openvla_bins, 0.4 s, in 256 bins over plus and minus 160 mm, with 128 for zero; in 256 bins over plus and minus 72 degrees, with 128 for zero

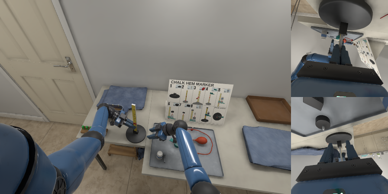R 34 233 879, -67 34 66, -30 69 -66, 40. L -72 188 893, 86 50 10, 33 -69 65, 8. Base. Camera 1671, 0 -69 -72

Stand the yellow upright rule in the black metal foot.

128 128 128 128 128 128 110 128 135 135 128 128 128 13 128 128 128
